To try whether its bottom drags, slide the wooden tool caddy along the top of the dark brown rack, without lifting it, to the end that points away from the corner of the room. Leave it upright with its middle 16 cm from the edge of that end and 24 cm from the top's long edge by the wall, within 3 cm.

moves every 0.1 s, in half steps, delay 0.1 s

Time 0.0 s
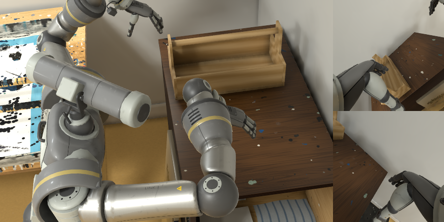C542 R523774522500600500600500510081t513490603i518589604m503590605r489590602l476588586e506738440 L462750617500600500400500490081t513510603i518411604m503411605r489410602l476412586e383760625

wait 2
L501502502
L503504500497498500500
L504506502e506506501
L507508503496498501500e510510503
L510510503494496502500e510508503
L511512502493496500500e511510502
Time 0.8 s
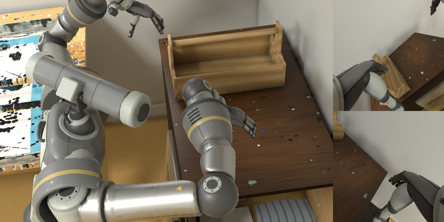C542 R523773522500600500600500510081t513490603i518589604m503590605r489590602l476588586e506738440 L463752618500600497401499489081t513510603i518411604m503411605r489410602l476412586e384762625

L511514502493496500500e511514502
L514516502491494501500e512516503
L517518503491494501500e518516504
L518520502490494500500e519520506
Re500502500 L523524501488494501500e522520504
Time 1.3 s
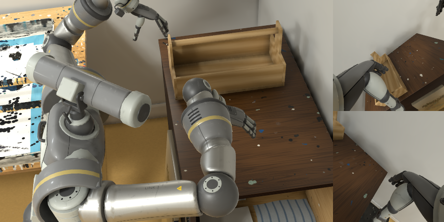C542 R523773522500600500600500510081t513490603i518589604m503590605r489590602l476588586e506738440 L467756618499599490401498484081t513510603i518411604m503411605r489410602l476412586e388766626

L526522499488492504500e522518504
L526522499490492503500e530516503
L529522496490494503500e532518504
L531524495491494504500e532518504
L534526493489492505500e532514504
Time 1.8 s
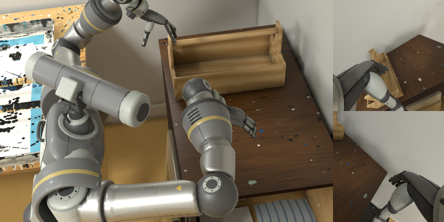C542 R523773522500600500600500510081t513490603i518589604m503590605r489590602l476588586e506738440 L474762617498598479403493478081t513510603i518411604m503411605r489410602l476412586e396771627

L537522490491492504500e532512504
L536520489491492504500e537512503
L539520489492492506500e540510504
L541520488493492507500e540506504
L539520486495492506500e541506502
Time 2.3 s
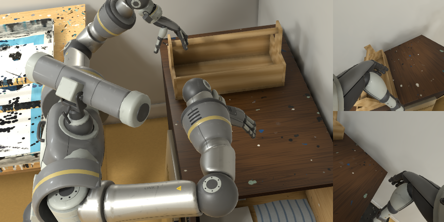C542 R523774522500600500600500510081t513490603i518589604m503590605r489590602l476588586e505738440 L484767614494595471405486472081t513510603i518411604m503411605r489410602l476412586e406774628

L539516486497490507500e540502504
L539516486497490507500e541498502
L539514486499490508500e538494502
L537512486500490507500e538490502
L535510487502488506500e536490501
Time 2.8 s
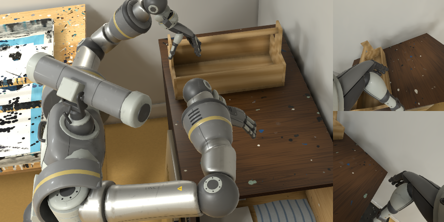C542 R523773522500600500600500510081t513490603i518589604m503590605r489590602l476588586e505738440 L494771611490594468409478464081t513510603i518411604m503411605r489410602l476412586e416773629

L537512490505488506500e536490502
L534508493505488506500e533486501
L530506493506486505500e528484502
L528506497506486505500e526482501
L527506500506486505500e527480500
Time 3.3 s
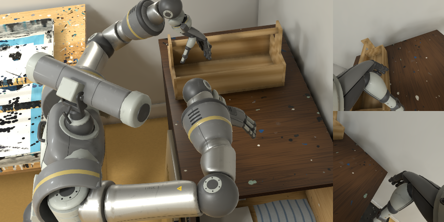C542 R523773522500600500600500510081t513490603i518589604m503590605r489590602l476588586e506738440 L503774608488595471415475453081t513510603i518411604m503411605r489410602l476412586e424769629

L524504502508484504500e518478502
L519502506511484505500e518476502
L516502508511484505500e516476501
L517502510510484503500e513478501
L514500512508484501500e510478500
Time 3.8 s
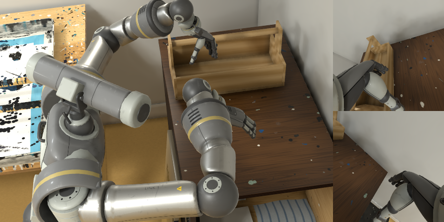C542 R523774522500600500600500510081t513490603i518589604m503590605r489590602l476588586e506738440 L508775610488597477424476439081t513510603i518411604m503411605r489410602l476412586e429763630

L511500515510484500500e510478500
L509500516511484502500e506480501
L510500517508486501500e507480500
L507498517508486501500e507480500
L503498518510486500500e503482500
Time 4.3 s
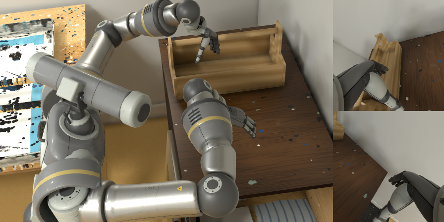C542 R523773522500600500600500510081t513490603i518589604m503590605r489590602l476588586e506738440 L511775614489598483434480427081t513510603i518411604m503411605r489410602l476412586e431757630

L503498518507486500500e498484501
L503498518507488500500e498486501
L502498516507490500500e498488501
L502498513507490500500e500490500
L501498512504492499500e500492500
